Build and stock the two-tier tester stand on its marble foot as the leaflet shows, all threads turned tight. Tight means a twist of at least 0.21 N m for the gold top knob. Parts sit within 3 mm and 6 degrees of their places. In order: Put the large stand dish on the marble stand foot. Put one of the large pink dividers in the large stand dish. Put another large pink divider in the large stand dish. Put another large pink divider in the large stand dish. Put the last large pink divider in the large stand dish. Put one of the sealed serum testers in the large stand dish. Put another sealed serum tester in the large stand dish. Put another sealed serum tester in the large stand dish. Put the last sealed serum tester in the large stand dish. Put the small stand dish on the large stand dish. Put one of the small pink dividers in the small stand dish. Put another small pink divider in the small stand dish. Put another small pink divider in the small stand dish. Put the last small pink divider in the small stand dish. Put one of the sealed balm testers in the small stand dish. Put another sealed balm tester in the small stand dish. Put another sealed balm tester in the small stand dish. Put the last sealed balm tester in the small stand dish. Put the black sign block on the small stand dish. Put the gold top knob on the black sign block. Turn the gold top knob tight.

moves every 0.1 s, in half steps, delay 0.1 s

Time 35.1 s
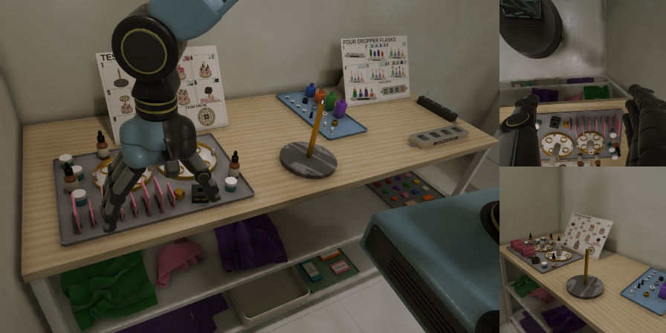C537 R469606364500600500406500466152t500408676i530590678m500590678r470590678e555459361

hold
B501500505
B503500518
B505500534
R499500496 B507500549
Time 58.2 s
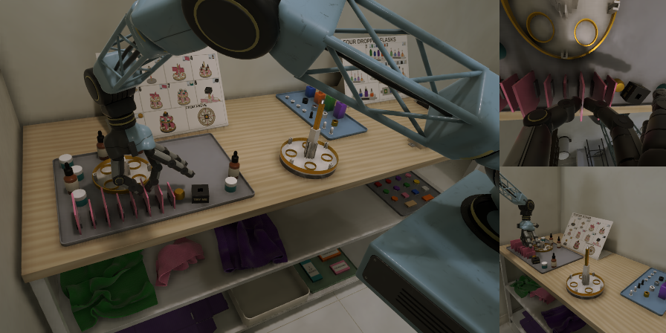C537 R443650424520598492588486546000t500487675i530619662m500509678r470619662e497519361

R500474500i500492506r500492506
R500442500i500492505r500492505
R502410500i500492505r500492505
R502384502500502500500i500492505r500492505
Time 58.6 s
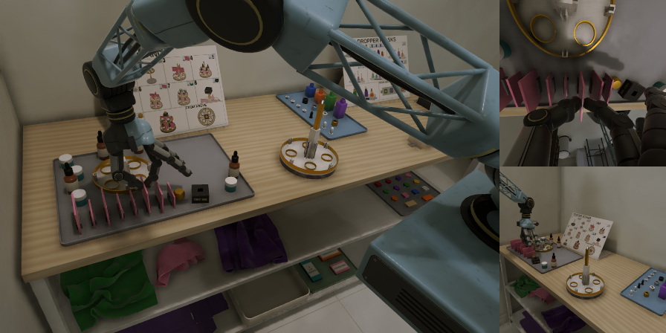C537 R443645424520598492588486546000t500487675i530610668m500509678r470610668e499515360

R507370507i500492505r500492505
R527376522500508500500
R556396543500516500500e539436505
R584428565498524498500
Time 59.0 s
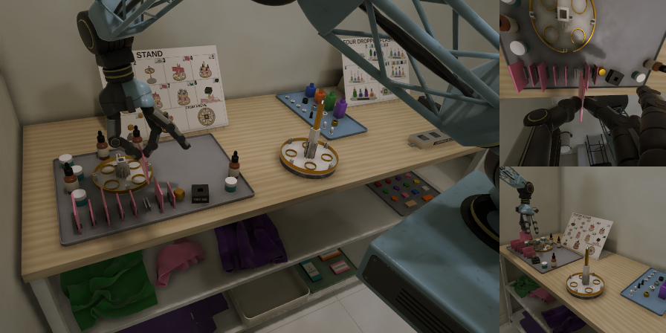C537 R445619425519598492589487544000t500487675i530601674m500509678r470601674e506500359

R600460577498530498500
R609480584498534498500
R611486584500534500500
R611486584500532500500
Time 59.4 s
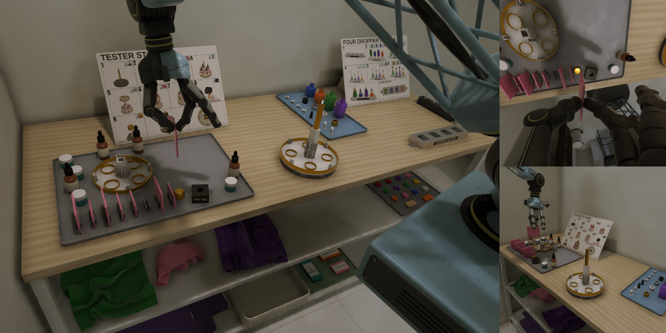C537 R464609440517598487596487525000t500487675i530599675m500509678r470599675e514490365

R613488583500532500500e524482545
R611486586500534500500
R611486584500534500500
R611486584500532498500
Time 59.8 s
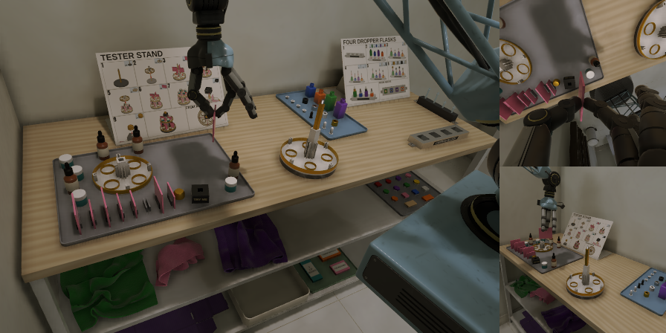C537 R488606457512598484599488501000t500487675i530599675m500509678r470599675e520485374

R611486586500532498500
R609486584500532500500e527500561
R610486582500532500500e527502561
R613486583500534500500e529504565
